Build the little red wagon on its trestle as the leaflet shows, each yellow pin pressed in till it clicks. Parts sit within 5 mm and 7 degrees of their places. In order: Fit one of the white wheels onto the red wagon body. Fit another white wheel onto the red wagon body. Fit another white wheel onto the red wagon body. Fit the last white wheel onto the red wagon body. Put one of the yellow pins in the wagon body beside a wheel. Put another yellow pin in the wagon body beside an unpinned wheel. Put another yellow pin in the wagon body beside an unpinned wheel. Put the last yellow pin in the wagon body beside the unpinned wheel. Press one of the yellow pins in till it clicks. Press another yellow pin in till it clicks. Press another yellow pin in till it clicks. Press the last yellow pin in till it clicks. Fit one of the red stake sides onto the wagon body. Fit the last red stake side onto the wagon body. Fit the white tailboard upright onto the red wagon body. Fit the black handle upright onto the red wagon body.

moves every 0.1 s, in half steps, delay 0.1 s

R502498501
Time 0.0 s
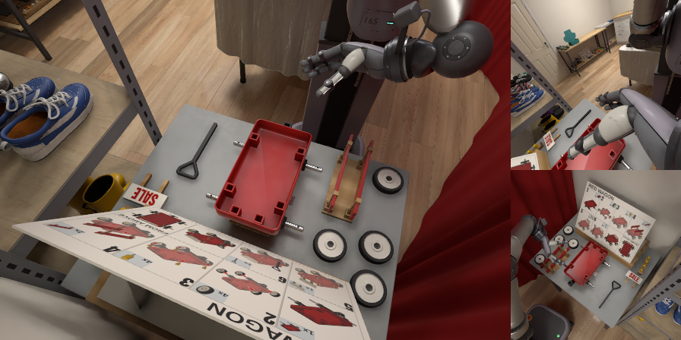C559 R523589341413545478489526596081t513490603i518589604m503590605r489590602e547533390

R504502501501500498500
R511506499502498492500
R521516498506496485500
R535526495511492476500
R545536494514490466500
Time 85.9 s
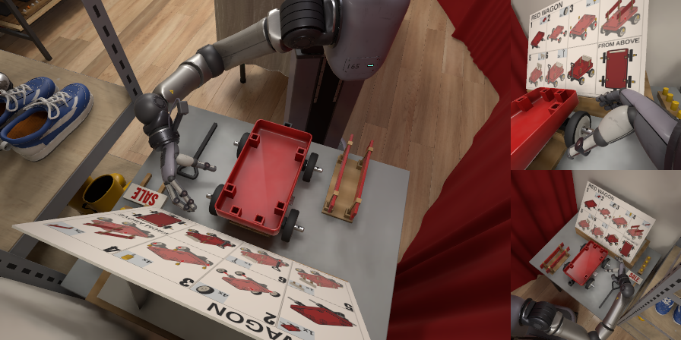C559 R470643319579552469464500407081t513490603i517589604m503589605r489590602e467645421

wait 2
R502498499
Rm500494500r500499500
Ri498500500m500475496r500483501
Ri496500500m501455479r501456489
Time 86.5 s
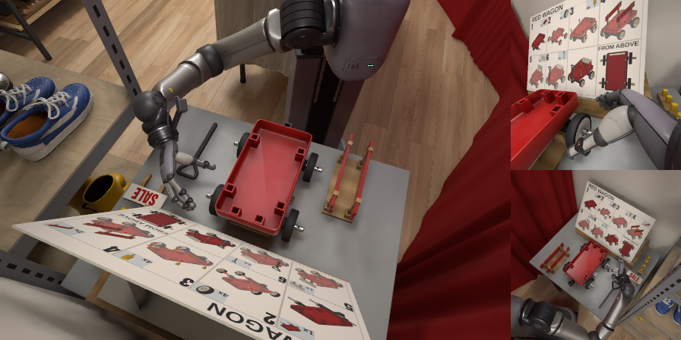C559 R470642319579552469464500407081t513490603i517589604m503588605r489589602e467645421

Ri496500500m502458465r502448464
Rm502476464r502466456
Rr501489467
hold
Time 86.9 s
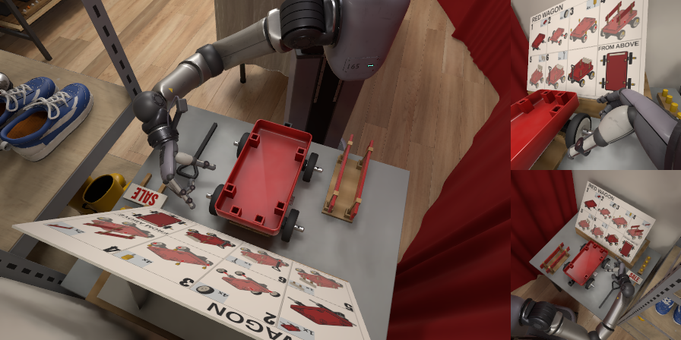C559 R470642319579552469464500407061t513490603i513589604m505538572r491534570e467645421

Rm500499497
hold
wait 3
R496492499501504502500t500504501i499498501
R487484496502508507500t500514501i499490501
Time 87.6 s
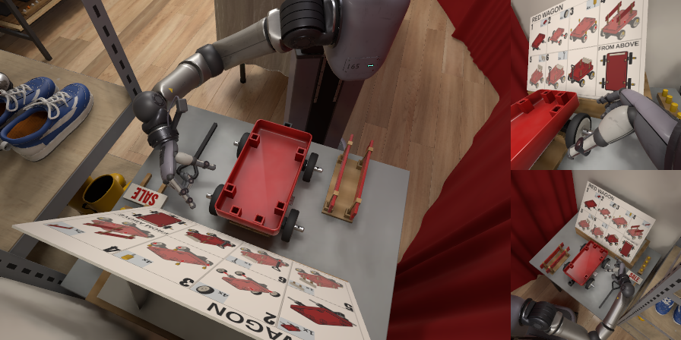C559 R470642319579552469464500407060t513490603i513588604m505536563r491533556e467645421

R471470492506516514500t500515501i500488501
R458458486509524521500t500512500i500488500
R447448483511530526500t500511500i500489500
R443444482513534529500t500513500i500488500
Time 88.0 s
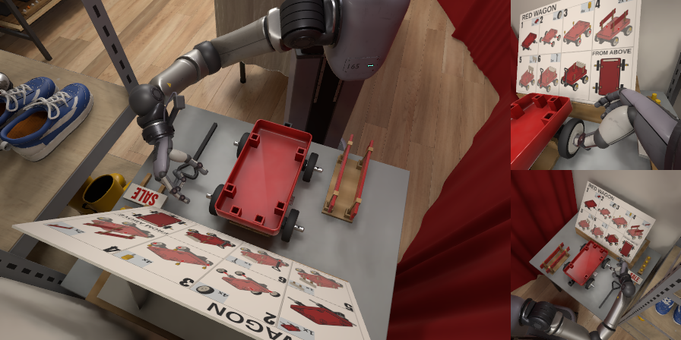C559 R465639318573558465457500410038t513505605i513575605m505536563r491533556e465641421

R439442481515536529500t500512500i500488500
R439442481514536531500t500502500i500495500
R439448479514536531500t501505499i501493499m500500499r500501499
R439458479514534531500t500501500i500496500m500501500
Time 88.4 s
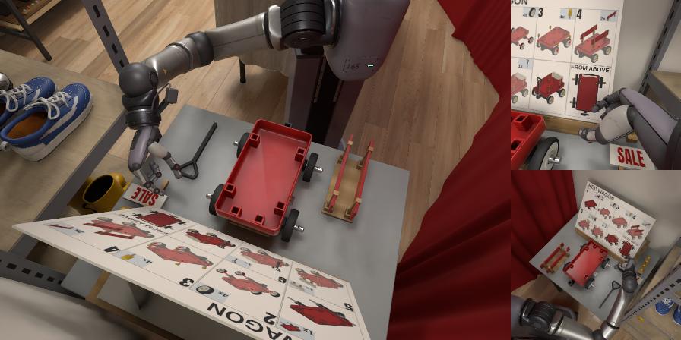C559 R454630314555572457440498420020t513517605i513562605m505536562r491533556e461632418

R439482479514534531500t500504500m500501500
R439504479514534531500t500509498i501491498m500500499r500500499
R439528479514536531500t500502500i500499500m500499500r500499500
R439544479512536530500m500500501
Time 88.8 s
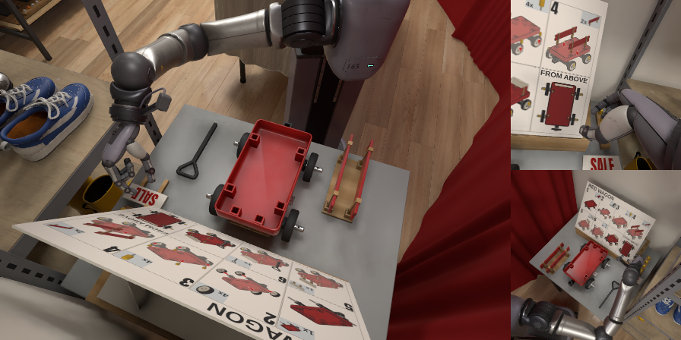C559 R443626311532584455426492433013t513521604i513556605m505537562r491534555e458624414

R439554479512536530500i499504501m500500501r500500501
R441560479514534531500
R444560478514532531500
R448556479513530529500
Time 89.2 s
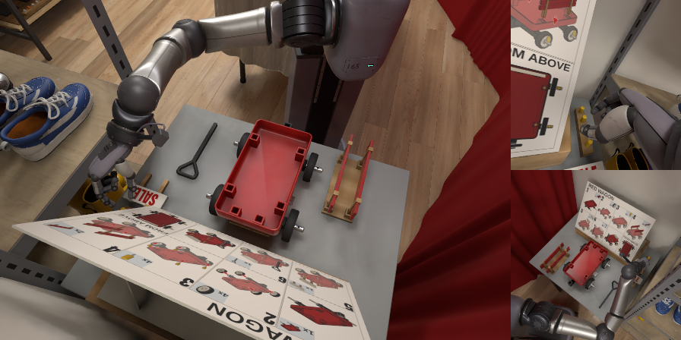C559 R431635307507591458416483449014t513521605i513558605m505537562r491534556e458619410

R457546484508524523500
R470532489506518516500
R485518496504510509500
R494506498
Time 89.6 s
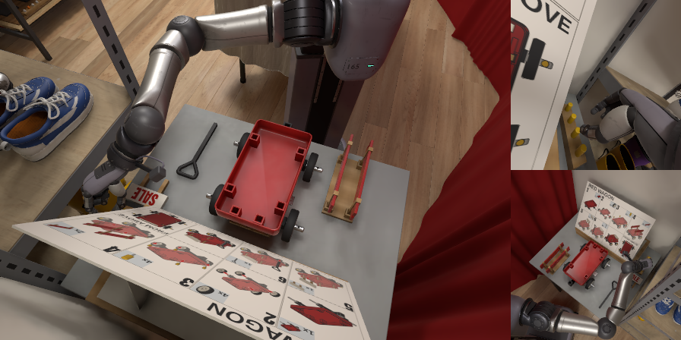C559 R423644304489593464412474460014t513521605i513558605m505537562r491534556e457614405

hold
hold
hold
R502508499t500501500i500499500
R502518499
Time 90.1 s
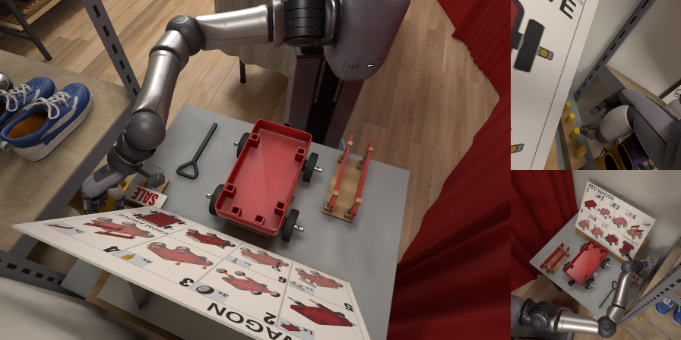C559 R422645304486593465412473462014t513521605i513558605m505537562r491534556e457613404

R502534499501502502500
R501542498i500499500
R502546499
R502542501
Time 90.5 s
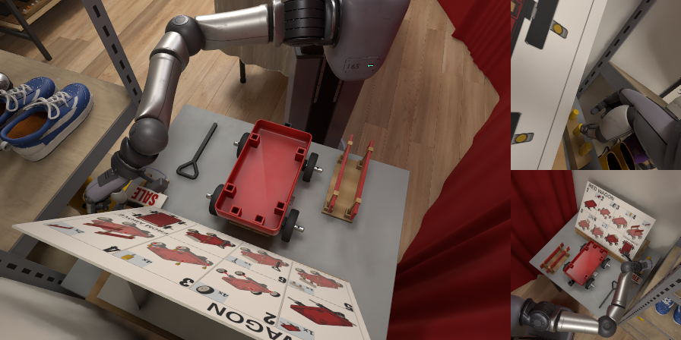C559 R422649304485593466412472462013t513522605i513557605m505537562r491534556e457613403

R502534501
R502522501
R502512501
hold
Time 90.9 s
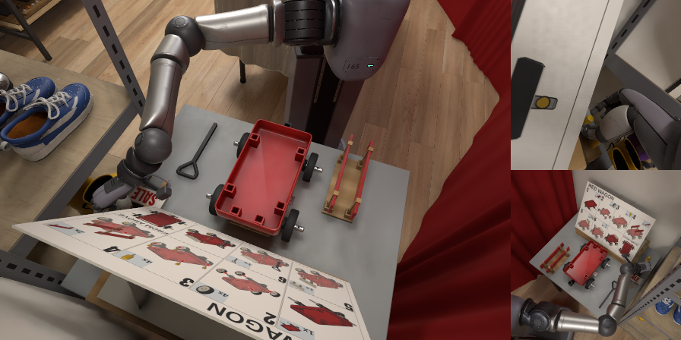C559 R422656304485593466412472463012t513522605i513557605m505537562r491534556e458612402

R502500501
Rt500504500i500496500
Rt500505500i500495500
Ri500494500
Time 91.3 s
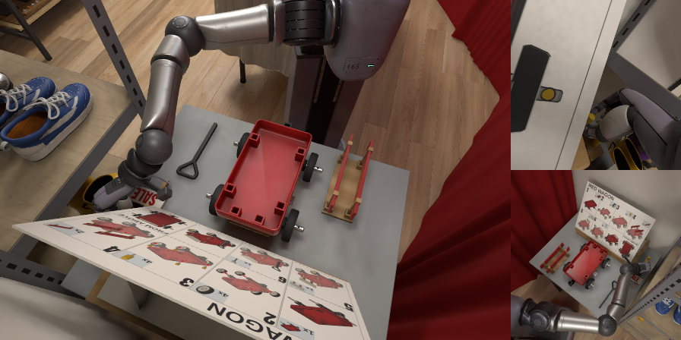C559 R422656304485593466412472463011t513523605i513556606m505537562r491534556e458612402

Rt500505500i501494500
Rt500505500i501494500
Rt500501499i501497499
Rt500505498i501493497m500500499r500500499
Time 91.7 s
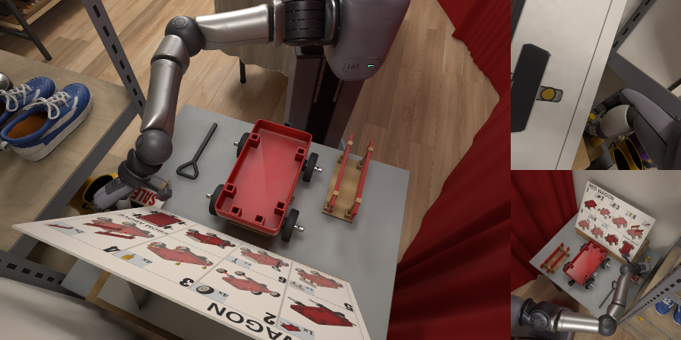C559 R422657304485593466412472463003t513527605i513550606m505537562r491534556e458612402

Rt500510497i501490496m500500497r500500497
Rt501512496i501490496
Rt501513496m500500497r500500498
Rm500500497r500500498
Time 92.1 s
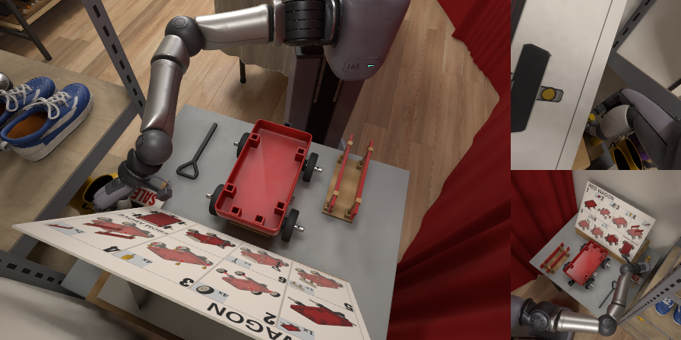C559 R422657303485593466412472463002t513528604i513548605m505537560r491534553e458612402

Rr500500498
Ri502490497m500500497r500500498
hold
Rm500500498r500501498
R502496501m500500498r500501498
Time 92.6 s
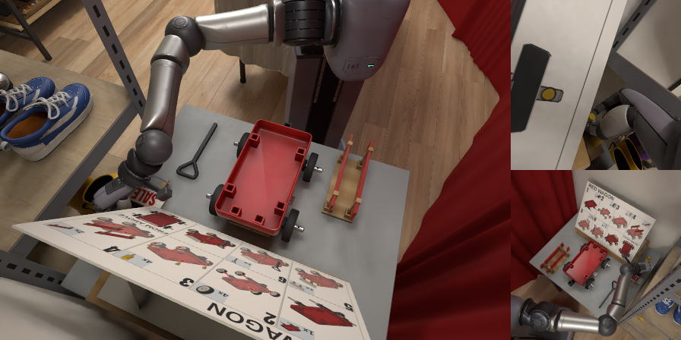C559 R422657303485593466412472463002t513528604i514549605m505537556r491534550e458612402

R502490501
R502482501t502511497i501489496m500500498r500501498
R502472501
R506458502500498500500
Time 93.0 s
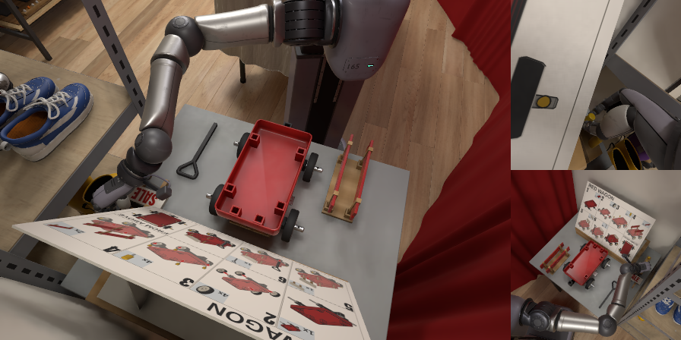C559 R422655304485593466412472463002t513528604i513549605m506537554r491535548e458612403

R510444503500496500500
R523428506500490500500
R539412511500484500500
R556400516500476500500
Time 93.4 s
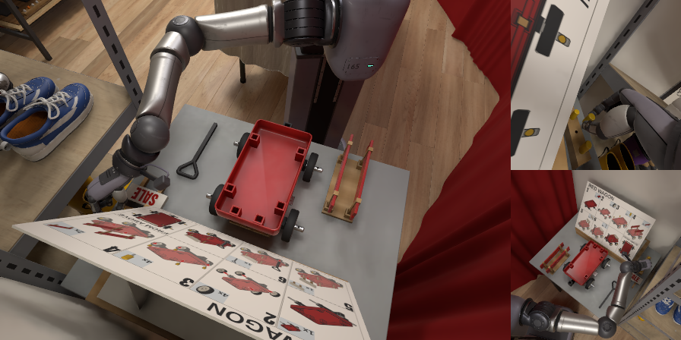C559 R424645304486593465413472459002t513528604i513549605m506537553r491536547e457613404

R565396518500472500500
R575406521500466500500
R585426524502462501500
R592456526502458501500
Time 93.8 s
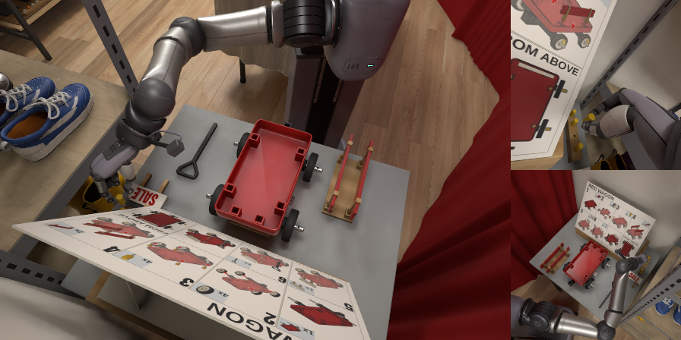C559 R435629307493593464421472445002t513528604i513549605m506537553r491536547e457617408

R598486528502456501500
R603508527501454498500
R606518528501454498500
R606524528501454498500
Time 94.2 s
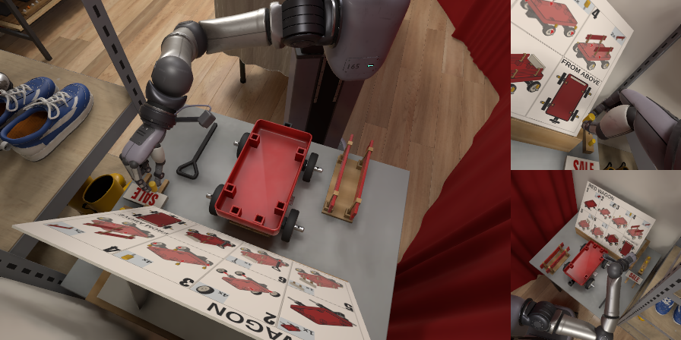C559 R451627312502593463437473427002t513528604i513549605m506537553r491536547e458622413

R605528527501454498500
R593534524501458498500
R574544519502466499500
R551552512502476499500
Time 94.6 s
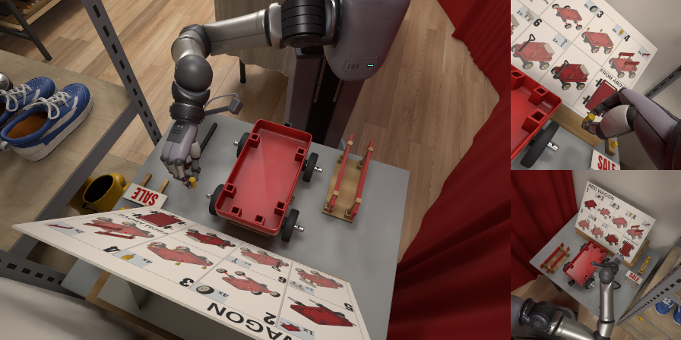C559 R468632316511593465458473413002t513528604i513549605m506537553r491536547e460628419

R529556506e511528520
R513552504e510524517
R506538502
R502524501
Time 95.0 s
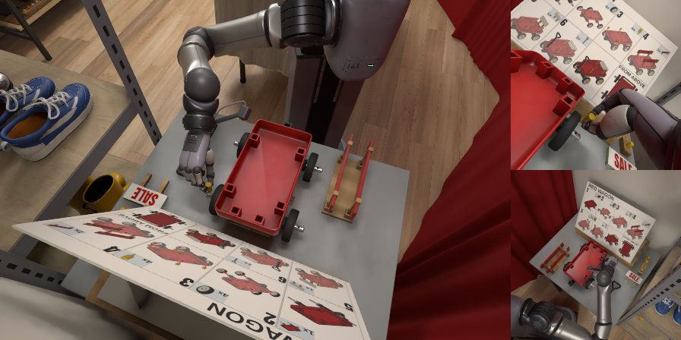C559 R473641317514593467464474410002t513528604i513549605m506537553r491536547e461632422

hold
hold
hold
R502500499
hold
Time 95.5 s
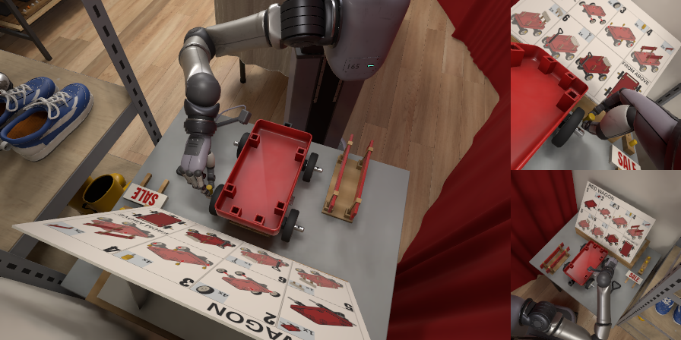C559 R473643317515593467464474410002t513528604i513549605m506537553r491536547e462633423

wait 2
R502500501502500501500
R500502500507500498500
R501506498512500495500
R501508498514500494500
R501512498514500496500
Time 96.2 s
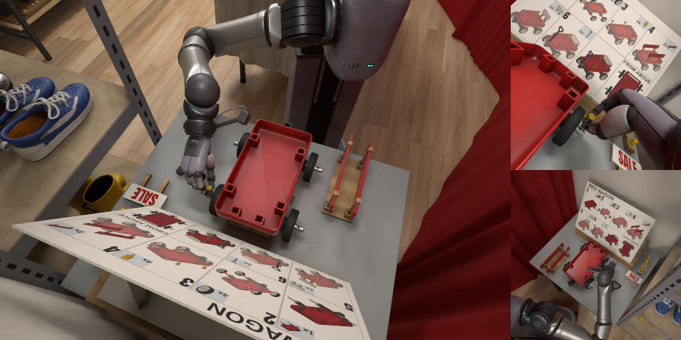C559 R473644317516594470464477409002t513528604i513549605m506537553r491536547e461632422

R501512498
R502512499
R502512499
R502510501
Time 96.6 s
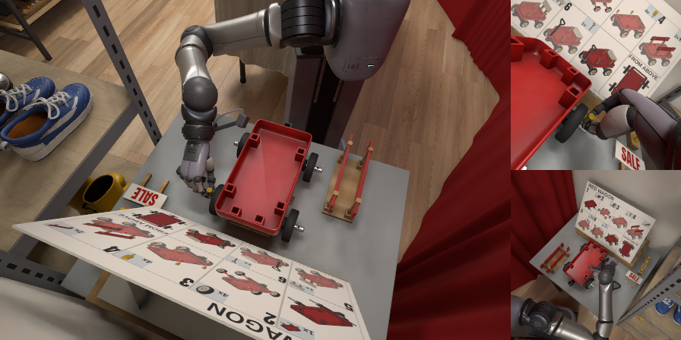C559 R473646317518595476464483408002t513528604i513549605m506537553r491536547e460630420

R500510500
hold
hold
R502502499
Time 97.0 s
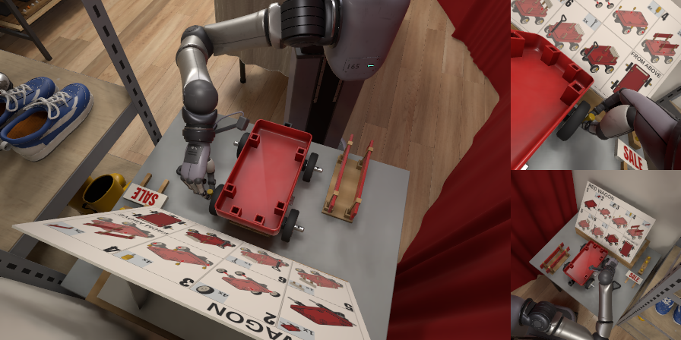C559 R473648317517595476464483408002t513528605i513548605m506537553r491536547e461631421

hold
hold
Rt501509497i501493497m500501500
Rt500503499i500498499m500501500
Rt500499500i500501500m500499500
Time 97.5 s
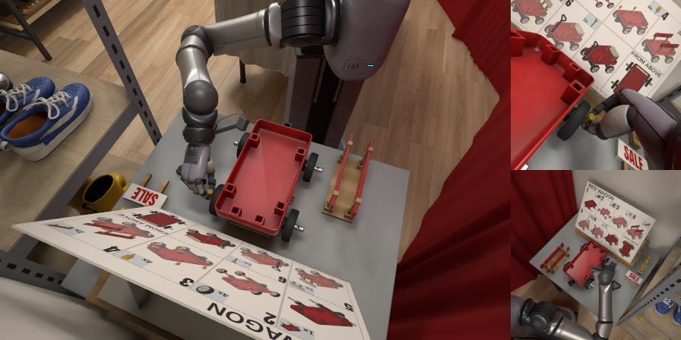C559 R473648317517595476464483408003t513528604i513549605m506538553r491536547e461631421

Rt500498500i500502500m500499500
Rt500497500i499503500
Rt500496500i499503500
hold
R502498501t500499500i500503500m500500502r500499503
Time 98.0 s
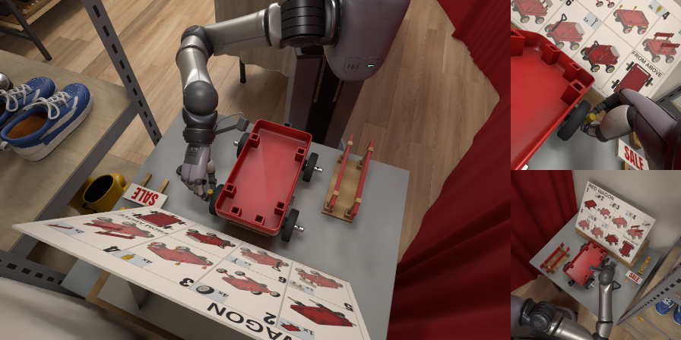C559 R473648317517595476464483408009t513523605i513552605m506537553r491536547e461631421

Rt500501500i500502500m500500506r500499504
Rm500500505r500499505
Rr500499505
Rm500500502
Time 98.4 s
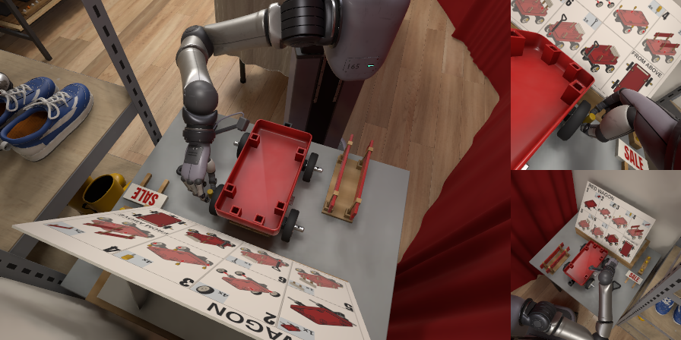C559 R473648317517595476464483408010t513523605i513555605m506537558r491534552e461631421

hold
Rm500500502r500500501
hold
R502494501t500498500i500503500m500500502
R502488501
R500476500i500502500
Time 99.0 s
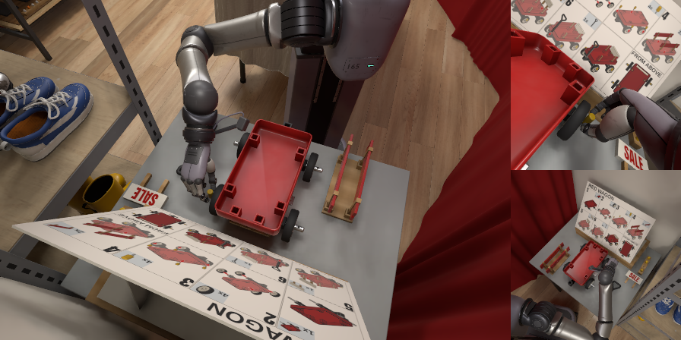C559 R473648317517595476464483408011t513523605i513556605m506536561r491534555e461631421

R501460498m499500501
R488450497501500504500t500499500
R471444494501502511500
R442448492503504519500t500499500i500501500
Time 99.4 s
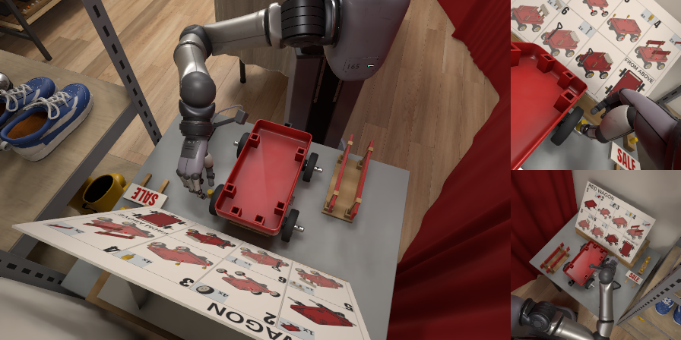C559 R472642317516596476464483408013t513522605i513557605m505536562r491534555e460629420

R412456488505506528500
R392466484505508535500
R381472481506510539500
R378486482506510539500
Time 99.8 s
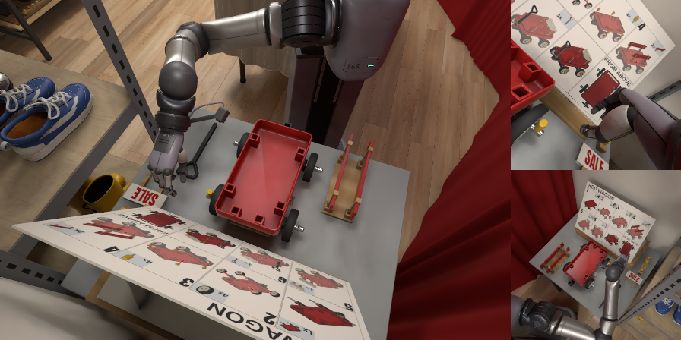C559 R459635315503597477464480409014t513521605i513558605m505536562r491534555e459625416

R380504483506510539500
R388530483506508537500
R398552486505508533500
R416560487505506528500
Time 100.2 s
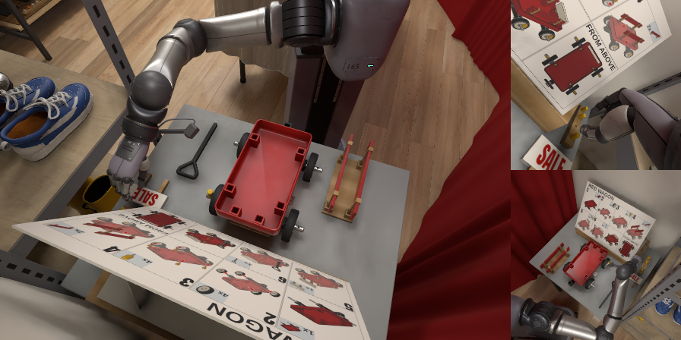C559 R436636312478596482464475410014t513521605i513558605m505536562r491534555e458621413

R438550491502504521500
R464534496
R484516498500502506500
hold
